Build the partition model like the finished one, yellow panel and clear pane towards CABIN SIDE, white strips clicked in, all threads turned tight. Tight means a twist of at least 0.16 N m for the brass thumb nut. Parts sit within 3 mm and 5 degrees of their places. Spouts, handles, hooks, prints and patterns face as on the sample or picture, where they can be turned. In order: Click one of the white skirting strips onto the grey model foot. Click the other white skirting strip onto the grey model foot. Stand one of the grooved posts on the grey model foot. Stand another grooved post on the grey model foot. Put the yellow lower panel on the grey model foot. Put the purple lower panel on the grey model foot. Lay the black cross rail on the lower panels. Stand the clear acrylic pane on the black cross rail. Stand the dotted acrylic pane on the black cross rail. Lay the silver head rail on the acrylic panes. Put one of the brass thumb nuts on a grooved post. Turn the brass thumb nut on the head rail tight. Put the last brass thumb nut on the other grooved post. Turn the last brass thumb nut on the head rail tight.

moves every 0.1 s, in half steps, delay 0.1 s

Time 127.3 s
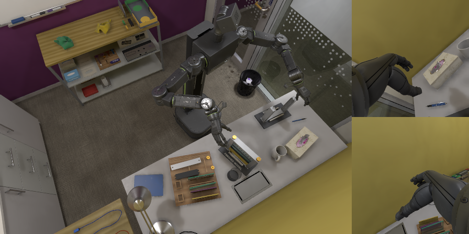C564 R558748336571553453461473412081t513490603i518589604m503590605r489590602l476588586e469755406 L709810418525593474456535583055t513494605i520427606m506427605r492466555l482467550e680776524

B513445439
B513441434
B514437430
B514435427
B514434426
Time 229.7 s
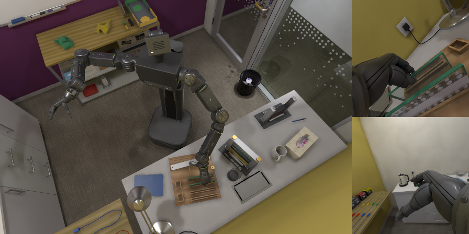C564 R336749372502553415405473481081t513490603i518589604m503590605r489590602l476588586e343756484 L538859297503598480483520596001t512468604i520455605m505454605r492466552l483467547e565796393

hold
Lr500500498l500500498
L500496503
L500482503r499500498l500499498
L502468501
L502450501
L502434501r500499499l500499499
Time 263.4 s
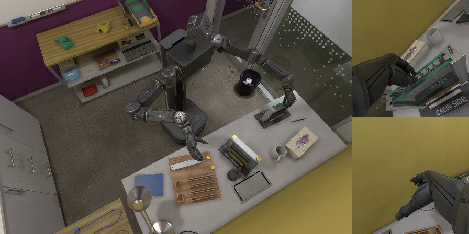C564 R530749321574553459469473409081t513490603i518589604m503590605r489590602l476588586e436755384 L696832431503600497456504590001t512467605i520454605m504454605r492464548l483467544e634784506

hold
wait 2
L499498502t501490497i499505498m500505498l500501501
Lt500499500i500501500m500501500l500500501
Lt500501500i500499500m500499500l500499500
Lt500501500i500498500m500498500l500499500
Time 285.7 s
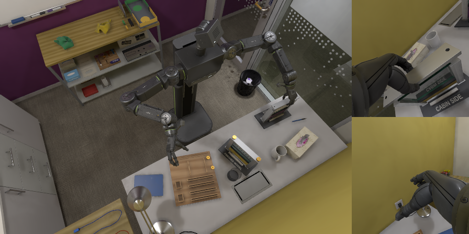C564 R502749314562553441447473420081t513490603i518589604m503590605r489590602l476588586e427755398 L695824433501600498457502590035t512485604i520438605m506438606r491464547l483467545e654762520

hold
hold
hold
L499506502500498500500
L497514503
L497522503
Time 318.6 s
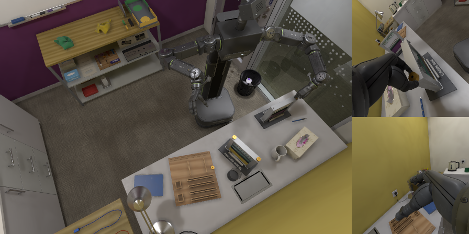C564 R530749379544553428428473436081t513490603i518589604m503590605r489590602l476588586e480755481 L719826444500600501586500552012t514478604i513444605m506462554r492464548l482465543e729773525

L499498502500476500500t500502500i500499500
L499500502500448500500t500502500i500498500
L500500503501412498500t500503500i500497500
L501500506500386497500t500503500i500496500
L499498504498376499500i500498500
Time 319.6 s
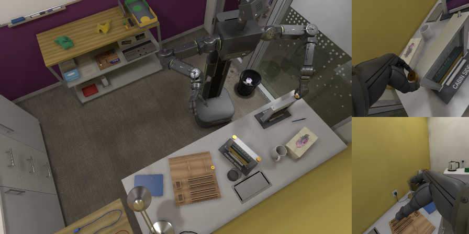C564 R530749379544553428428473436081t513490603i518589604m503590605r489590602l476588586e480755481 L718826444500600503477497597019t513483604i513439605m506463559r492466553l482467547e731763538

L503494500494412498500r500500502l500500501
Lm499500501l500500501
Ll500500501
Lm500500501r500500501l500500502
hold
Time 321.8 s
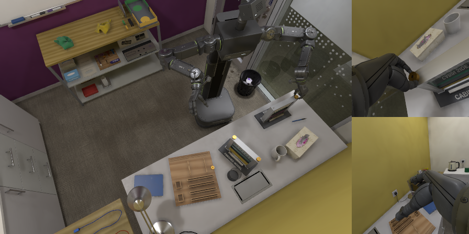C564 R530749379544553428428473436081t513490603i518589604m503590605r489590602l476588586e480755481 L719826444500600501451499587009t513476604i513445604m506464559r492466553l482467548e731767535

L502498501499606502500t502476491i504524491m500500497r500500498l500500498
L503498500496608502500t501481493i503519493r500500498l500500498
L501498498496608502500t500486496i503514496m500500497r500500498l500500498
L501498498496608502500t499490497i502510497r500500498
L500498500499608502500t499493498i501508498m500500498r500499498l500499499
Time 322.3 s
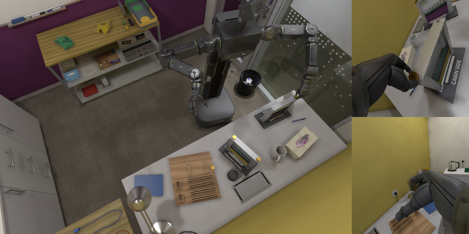C564 R530749379544553428428473436081t513490603i518589604m503590605r489590602l476588586e480755481 L719826444500600502523498597010t514476604i513445605m506464556r492467550l482467545e731764537

L499498502499610502500t499495499i500506499m500499499e494546441
L497498500499604502500t499492498i501509498
L497496500499576502500t500487496i502514496r499499499l500499499
Li502513496m500499499
Lt500488497
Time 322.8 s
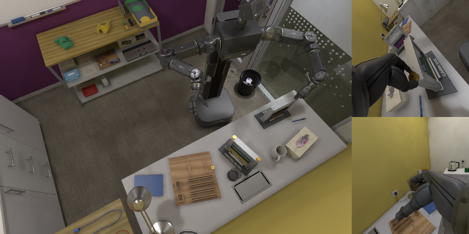C564 R530749379544553428428473436081t513490603i518589604m503590605r489590602l476588586e480755481 L719826444500600501582500557011t513477604i513444605m506463554r492466548l482466544e730772527

Lr500499499
hold
Lt499488497i502512497r500499499
L499498502
hold
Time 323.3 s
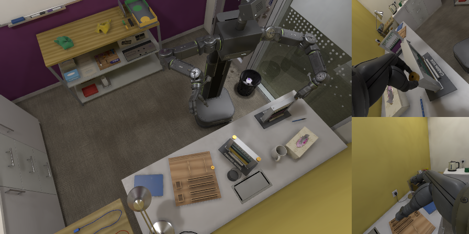C564 R530749379544553427428473436081t513490603i518589604m503590605r489590602l476588586e480755481 L719826444500600501586500551012t513477604i513445605m506462553r491464547l482465543e729773525

Lt500490498i502510498
Lt499492498i501508498
Lt499494499i501506499m500501501r500500501
L499498502t499496499i500505499m500501502r500500502l500500501
Lt499497499i500504499m500501503r500501503l500501502
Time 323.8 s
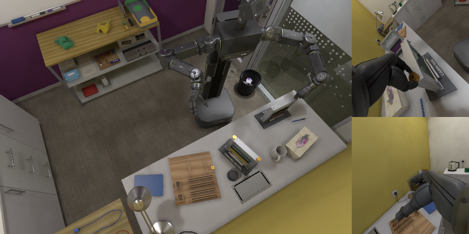C564 R530749379544553428428473436081t513490603i518589604m503590605r489590602l476588586e480755481 L719826444500600501586500552012t512477604i513444606m506462553r491464547l482465543e729773525

Li500503499m500500504r500501503l500501503
Lt500497499r500501503
Lt500498500i500501500m500500501r500500501l500500501
L499498502500496500500t500500501i500501500m500500498r500500498l500500499
L499498502500486500500t500501500i500499500m500500498r500500498
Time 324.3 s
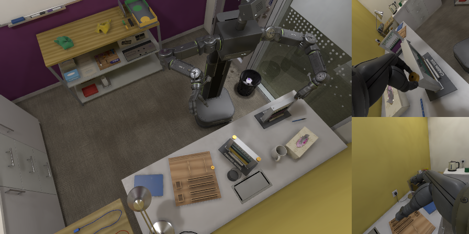C564 R530749379544553428428473436081t513490603i518589604m503590605r489590602l476588586e480755481 L719826444500600501586500552013t512478605i512443606m506463557r492465551l482466546e729773525

L500498503500476500500t500502500i500499500
L500498503498452499500t500502500i500498500m500500499r500499499l500499499
L500498503498416499500t500503500i500497500
L500500503498388499500t500503500i500496500m500500503r500500502l500500501
L499498504498376499500m500500505r500500503
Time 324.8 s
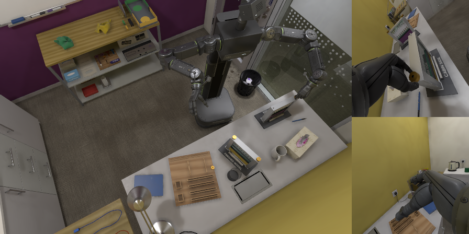C564 R530749379544553428428473436081t513490603i518589604m503590605r489590602l476588586e480755481 L719826444501600502563498577018t512482605i512441606m506463555r492465549l481466544e730769531

L496496505497374500500m499500505r500501505l501502503
L493496502496376502500t501500500m499500504l501501503
L496496499496374502500r500501503
L498496499496370499500i500501500m500500502
L503494497494374498500l500500501
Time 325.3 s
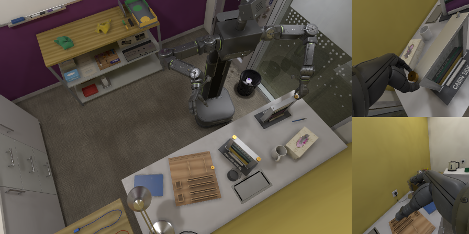C564 R530749379544553427428473436081t513490603i518589604m503590605r489590602l476588586e480755481 L718826444499600503479497598020t513483605i512438606m505463561r492466554l482467548e731763538

L503494497495408496500r500500501l500500502
Lm500500501
hold
hold
L502498504500498500500
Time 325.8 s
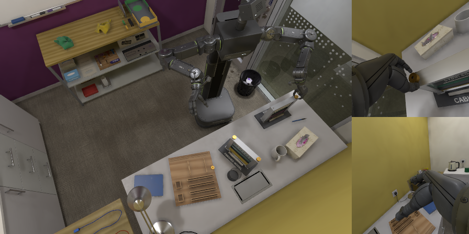C564 R530749379544553428428473436081t513490603i518589604m503590605r489590602l476588586e480755481 L718826443500600500435500576020t513483605i512438606m505464562r492466556l482467550e730770532

L500498503
hold
Lt500498500i500502500
L500500503t500496500i500504500
L500502503t501486497i502514497m500500499r500500499l500500499
L500502503499502502500t500497500i500504500m500499500r500501500l501500500
L500500503499506502500t501489497i501511497m500500499r500500499
L500500503500518500500t502478493i503521492m500500497r500500498l500500498
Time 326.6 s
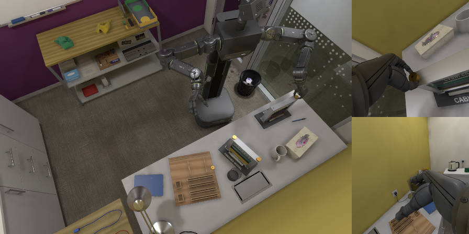C564 R530749379544553428428473436081t513490603i518589604m503590605r489590602l476588586e480755481 L719826444500600500435500576013t513478604i513443605m505463562r492466555l482467550e730770532

L500500503498530499500t503472489i504526488l500500498
L500500503498552499500t503476491i504523491m500500497r500500497
L500500503500576500500m500500497l501500498
L500500503502596501500t503476491r500500498
L500500503500604500500t507471487i496528486m500500497r500500498l501500498
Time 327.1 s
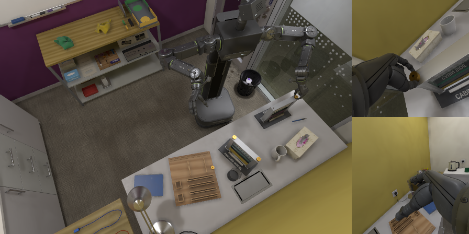C564 R530749379544553428428473436081t513490603i518589604m503590605r489590602l476588586e480755481 L719826444500600500458500591009t511476604i522446605m505463558r492466552l482467547e731766536

L502498501499608502500t510466483i495533481r500500498l500500498
L503498500497608500500t512465482i498535479m500500498r500500498
L501498498496608502500t512469485i503530485m500500498r500500498l500500498
L501498498496608502500t507476490i502522491r500499498l500499498
L498498499499610502500t502483494i502516495m500499498e496542442
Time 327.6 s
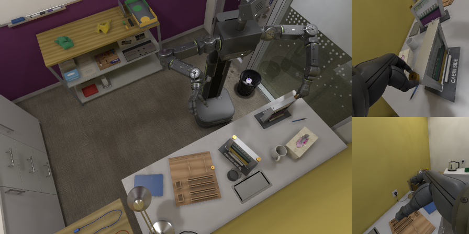C564 R530749379544553428428473436081t513490603i518589604m503590605r489590602l476588586e480755481 L719826444501600501532499595009t516476604i513445605m505463554r492467549l482467545e731764537

L497498500499610502500t496489497i502511497
L496498502499588502500t494493498i501508498r499499499l500499499
L496498502499554502500t494495499i501506498
Lt496497499i501505499m500500501l500499500
Lt497494499i501508498m500500502r500499501l500500501
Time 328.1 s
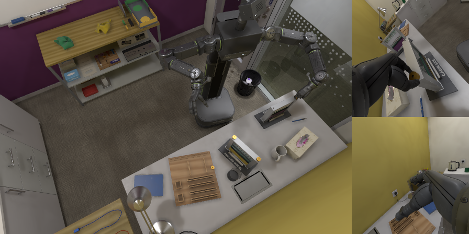C564 R530749379544553428428473436081t513490603i518589604m503590605r489590602l476588586e480755481 L719826444500600500584500554011t517477604i512444605m505462552r491465547l482465543e730772526

L500498503t498488497i502513497
Lt500481494i504520493r500499500
Lt500486496i502514496m500500499
L499498502500496500500t500496499i500504499m500500499
L500498503500490500500t500501500i499499500r500501500
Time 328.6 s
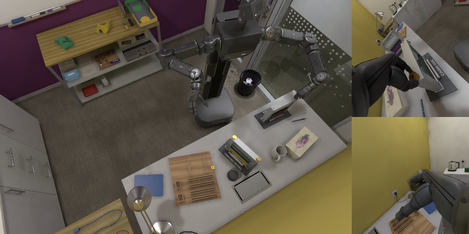C564 R530749379544553427428473436081t513490603i518589604m503590605r489590602l476588586e480755481 L719826444500600500586500551011t515477604i514444605m505462554r491464548l482465544e730772525

L500498503500480500500t500502500i499498500
L500500503500466500500t501502500i500498500
L500500503500430500500t501503500i500498500
L500500503501398498500i500497500
L499498504500380500500t500502500i500498500
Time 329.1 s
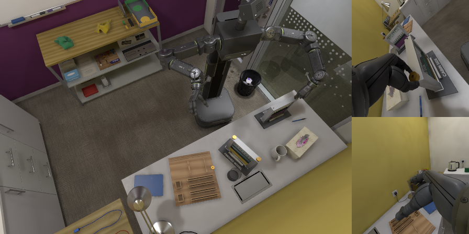C564 R530749379544553428428473436081t513490603i518589604m503590605r489590602l476588586e480755481 L719826444500600500578500563015t515479604i512441605m505462553r491465548l482465544e730770530

L497496503497378500500t499502500m500501503r500500502l500500501
L493496502497380500500t498501500m500501506r500501504l501502502
L494496501497378500500t498501500m500501506r500501503l501502503
L496498499496372499500m500500505l501502503
L500496497494366498500m500500503r500500502
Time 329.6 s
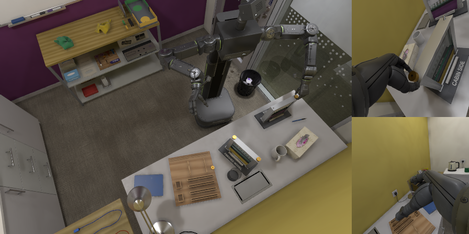C564 R530749379544553427428473436081t513490603i518589604m503590605r489590602l476588586e480755481 L719826445500600503497497600018t514482604i512439605m505464558r492466551l482467546e731763538

L503494497494388498500
L504492498494430498500m500500502r500500502l500500501
Lr500500502l500500501
Ll500500501
L500500503r500500502l500500501
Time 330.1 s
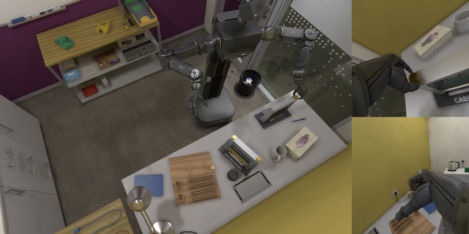C564 R530749379544553428428473436081t513490603i518589604m503590605r489590602l476588586e480755481 L719826444500600500436500576019t513482604i512439605m505464562r492466554l482468548e730769533

hold
Lt499497500i500504500l500499501
L499500502502500501500t499496500i500505500
Lt499496500i500505500
L500500503502504501500t501495499i501505499
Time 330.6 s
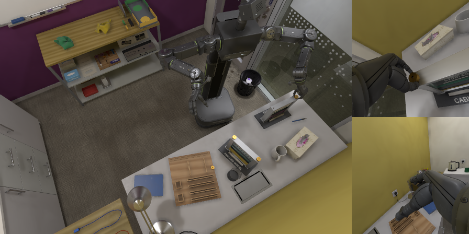C564 R530749379544553428428473436081t513490603i518589604m503590605r489590602l476588586e480755481 L719826444500600500435500576015t512480604i512442605m505464562r492466556l482467550e730769532

L500500503500510500500t502481494i503519493m500500498r500500498l500500499
L500498503500524500500t504469487i506530486m500500497l501500498
L500498503500540500500t504467485i506531484r500500497
L500498503500566500500t504467485i507532484m500500497l501499498
L500498503500586500500t503469486i506530485r500500498l501500498
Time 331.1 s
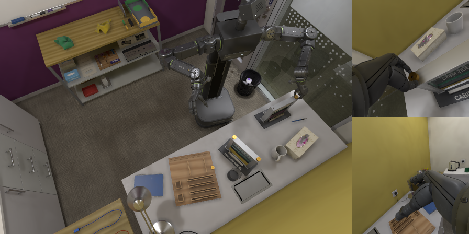C564 R530749379544553428428473436081t513490603i518589604m503590605r489590602l476588586e480755481 L719826444500600501444499583010t513477604i513446604m505464560r492466554l482467548e731767534

L500498503499600502500t502473489i505527488m500500497r500500498l500500498
L502498501499606502500t501478492i504522492r500500498l500500498
L503498500496608502500t500483494i503517494m500500497r500500498l500500498
L501498498496608502500t499487496i501513496r500500498
L500498500496608502500t499490498i500511497m500500498r500500498l500499498
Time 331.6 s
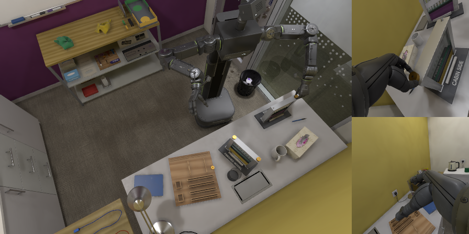C564 R530749379544553427428473436081t513490603i518589604m503590605r489590602l476588586e480755481 L719826444500600502517498598010t514477604i514445605m505464555r492466550l482467545e731763538

L500498500499608502500t499491498i501510497m500499498r500499498
L497498500499610502500
L497498500499602502500t499491498i501509498m500499499r500499499l500499499e490546433
L497498500497572503500t499490497i501510497
L499498502499538502500t500486496i502513496r499499499
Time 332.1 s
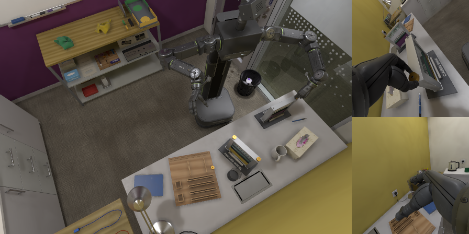C564 R530749379544553428428473436081t513490603i518589604m503590605r489590602l476588586e480755481 L719826444500600501580500560012t513478604i513445605m506463553r492465548l482465543e730771529

hold
Lt500485496i503515496
Lt500484495i503516495
Li502516495
L499498502500498500500t500493498i500508498
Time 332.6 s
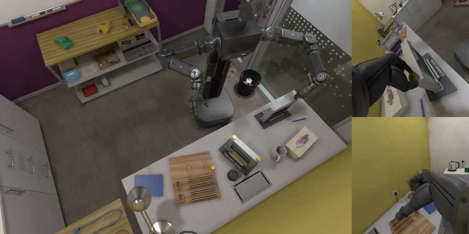C564 R530749379544553427428473436081t513490603i518589604m503590605r489590602l476588586e480755481 L719826444499600500586500551011t513477604i514445605m506463553r491464547l482465543e729772525

L499498502500494500500t501500500i499500500
L500498503500486500500t501501500i500499500
L500498503500476500500t500501500i500498500
L500500503501448498500t500502500i500498500
L500500503501414498500t500503500i500497500
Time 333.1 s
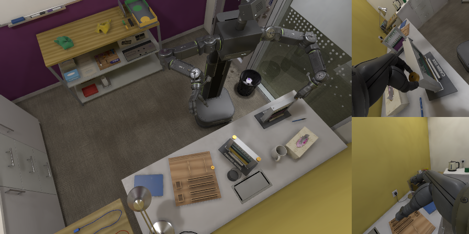C564 R530749379544553428428473436081t513490603i518589604m503590605r489590602l476588586e480755481 L719826444499600501581500559015t513479604i513442605m506463553r491464547l482465543e730772527

L500500503501386498500
L499498504498376499500m500500502r500500501l500500501
L495496503497374500500i500499500m500500505l500501503
L493496502497376500500m500501506r500501505l500501502
L496496499496374499500
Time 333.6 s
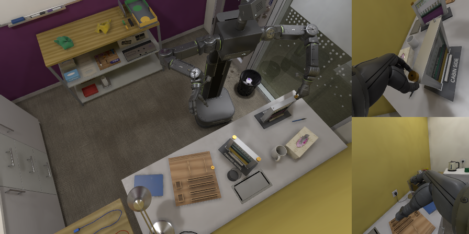C564 R530749380544553427428473436081t513490603i518589604m503590605r489590602l476588586e480755481 L719826444501600503521497598019t513482604i513440605m506463555r491465548l482465544e731763537

L500496497496368499500l500500501
L503494497494376498500
L504494498494412498500m500500501r500500501l500500501
L503494500m500500502r500500502l500500501
Lm500500502r500501502l501502503
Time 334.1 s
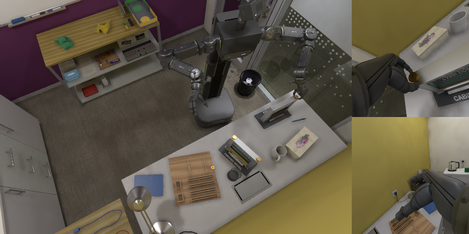C564 R530749379544553428428473436081t513490603i518589604m503590605r489590602l476588586e480755481 L719826444499600500438499578018t513482604i513439605m505464560r491466553l481466546e730768533

Lm500500502r500500502
Lr500500501l501501502
Lr500500501l500500502
hold
hold
L500500503
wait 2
Lt500497500i500504500
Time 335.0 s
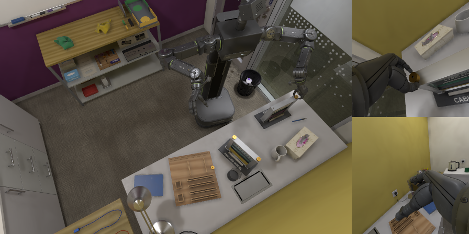C564 R530749379544553428428473436081t513490603i518589604m503590605r489590602l476588586e480755481 L719826444500600500435500576018t513482604i513439605m506464562r491466555l482468550e730769532

Lt500496500i500505500
L500500503501504498500t500496500
L500498503501510498500t500496500i500505499
L500498503500522500500t501481495i502519494m500500498r500500498l501499499
L500498500500536500500t502473490i504527489m500500497l501500498
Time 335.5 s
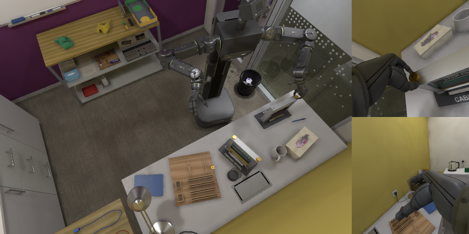C564 R530749379544553428428473436081t513490603i518589604m503590605r489590602l476588586e480755481 L719826444500600501438499578013t513479605i513444605m506464562r491466555l482468550e730769533

L499500502499562502500t502476491i504523490r500500497l501500498
L499500502500584500500t502478493i504521492m500500497l501500498
L500500503500600500500t501485496i502515495r500500498l501500498
L500500503499606502500t501486496m500500497r500500498l500500498
L502498501499608502500i499514496r500500498l500500498
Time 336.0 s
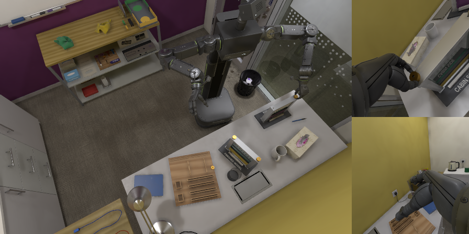C564 R530749379544553427428473436081t513490603i518589604m503590605r489590602l476588586e480755481 L719826444500600502485498599011t513477604i515445605m506464557r491466552l483467547e731764537

L503498500496608502500t501487496i500512496m500500497r500500498l500500498
L501498498497608503500t501489497i501511497r500500498
L500498500497608503500t500492498i501509498r500499498l500499498
L497498500499610502500t500494499i501507499m500499499l500499499e494544441
L497498500499604502500m500499500
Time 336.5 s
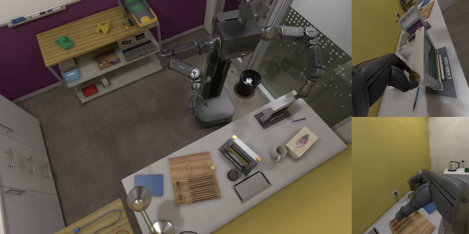C564 R530749379544553428428473436081t513490603i518589604m503590605r489590602l476588586e480755481 L719826444500600501558499581011t513478604i512444605m506464554r492466549l482467544e731766534

L497498500499576502500t499495499i501506499r500499500l500499500
Lt499496499i501505499m500500502r500499501l500500501
Lt499497499i501504499m500500503r500500502l500500502
L499498504498504499500m500500503
Lt499498499i500503499m500500503r500501502l501501502
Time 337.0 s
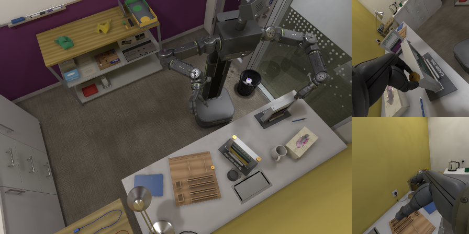C564 R530749379544553428428473436081t513490603i518589604m503590605r489590602l476588586e480755481 L719826444500600501586500551013t513479604i513444606m506463556r492465550l482466545e730772525

Lt500495499i501506499
Lt500491498i502510497m499500500
L500500503500498500500t500495499i501505499m500500499l500499500
L500500503500494500500t500501500i500499500r500500499
L500498503500486500500t500502500i499498500
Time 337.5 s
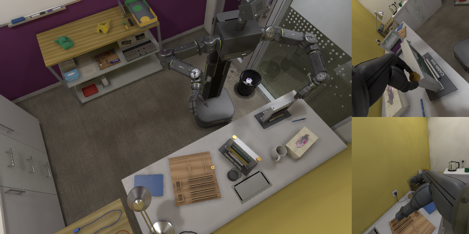C564 R530749379544553428428473436081t513490603i518589604m503590605r489590602l476588586e480755481 L719826444500600500586500551012t513478604i513445605m505463557r492466552l482467546e730772526

L500498503500478500500t500502500i500498500
L500500503500452500500t500503500i500498500
L500500503501416498500t500503500i500497500
L500500503501388498500t500502500
L497498503498376499500i500497500m500500502r500500501l500501501
